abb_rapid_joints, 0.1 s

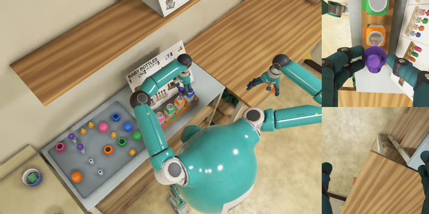R joints 85 146 -58 135 128 -96 -26, 151 -429 281, 0 0 -100, 75 66 0, 126, tips 0 -75 146, 12 74 147, -12 74 147. L joints 116 23 -79 79 -69 88 90, 408 -93 219, -2 -1 -100, 98 20 -2, 30, tips 0 24 146, 12 -24 147, -12 -23 146. Torso joints 485. Base. Camera -221 445 1453, 41 -27 -87, -52 -85 2
T_ROB_R: MoveAbsJ [84.7,146.2,-57.8,135.5,128.2,-95.6,-26.4], vmax, fine, tool0;
T_ROB_R: g_MoveTo 126.1;
T_ROB_R: Set_thumb [0.0,-74.9,145.6];
T_ROB_R: Set_index [11.5,73.6,146.7];
T_ROB_R: Set_middle [-11.5,73.6,146.7];
T_ROB_L: MoveAbsJ [115.9,23.5,-79.4,78.6,-68.7,88.3,90.3], vmax, fine, tool0;
T_ROB_L: g_MoveTo 30.5;
T_ROB_L: Set_thumb [0.0,24.0,145.8];
T_ROB_L: Set_index [11.5,-24.0,146.6];
T_ROB_L: Set_middle [-11.5,-23.1,146.5];
Set_torso [485.4];
Set_base [0.0,0.0,0.0];

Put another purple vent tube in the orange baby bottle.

T_ROB_R: MoveAbsJ [84.6,146.1,-57.7,135.4,128.2,-95.6,-26.4], vmax, fine, tool0;
T_ROB_L: MoveAbsJ [115.1,23.3,-79.7,78.4,-68.7,88.2,89.8], vmax, fine, tool0;
T_ROB_L: g_MoveTo 15.7;
T_ROB_L: Set_thumb [0.0,20.4,145.0];
T_ROB_L: Set_index [11.5,-21.1,145.9];
T_ROB_L: Set_middle [-11.5,-20.9,145.8];
Set_base [-0.1,0.0,0.0];
